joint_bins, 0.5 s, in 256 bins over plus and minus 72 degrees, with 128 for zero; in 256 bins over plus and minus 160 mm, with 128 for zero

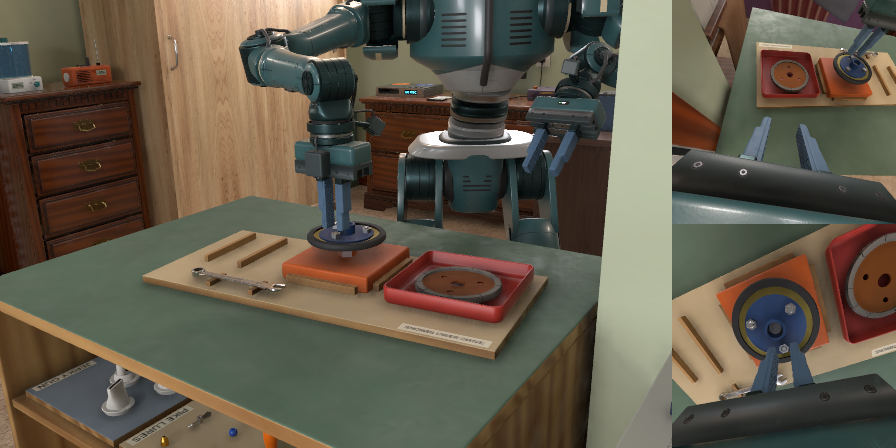R joints 74 39 -79 72 -102 87 -115, 557 -266 103, 0 1 -100, 54 84 0, 18. L joints 47 43 -63 128 37 -66 -143, 445 57 158, 55 -45 -70, -63 -77 -1, 36. Torso joints 400. Base. Camera 1516 -157 396, -95 -11 -30, -10 99 -4

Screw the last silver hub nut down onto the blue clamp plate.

127 128 124 127 128 124 68 42 128 128 128 128 128 128 128 83 128 128 128 128
